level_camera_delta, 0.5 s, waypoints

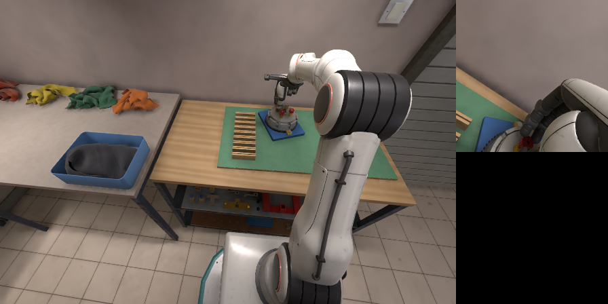R 255 565 753, 0 100 3, 15 -3 99, 15, tips 21 46 176, 34 82 178, 8 82 177, -14 61 80, -31 59 72. Base. Head 5 52. Camera 1466, 0 79 62, 100 0 0

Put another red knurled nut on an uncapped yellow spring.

R500504500500501499503t500498500i500501500m500502500r500500500l501500501 B500500500 E499500
